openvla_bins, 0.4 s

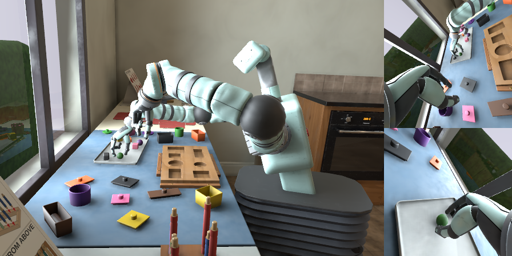R -293 103 1173, -6 97 25, -83 9 -55, 21, tips 13 16 104, 13 62 105, 5 37 62. L -147 17 852, -5 96 26, 69 22 -69, 13, tips 13 -22 104, 13 -57 105, 5 -37 62. Base. Camera 1247, 5 -96 -26

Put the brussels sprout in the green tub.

128 128 128 128 128 128 37 128 133 128 128 123 128 128 128 128 128 128 128 128 128 128 40 128 128 128 128 128 128 128 128 128 128 128 128
